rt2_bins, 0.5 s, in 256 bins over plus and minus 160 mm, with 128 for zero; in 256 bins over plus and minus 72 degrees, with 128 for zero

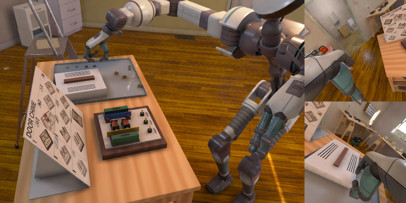R 600 -678 101, 1 0 -100, 92 -39 1, 12, tips 24 33 132, 27 76 133, 9 54 91. L 617 291 294, 0 0 -100, -100 -9 0, 119, tips 22 14 152, 30 -130 154, 6 -130 154. Base. Camera 1180 470 732, -54 -62 -57, -78 63 5

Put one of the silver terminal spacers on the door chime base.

0 116 89 81 128 128 127 226 128 130 128 128 129 128 128 127 128 128 128 128 128 128 128 0 128 128 128 128 128 128 128 128 128 128 128 128
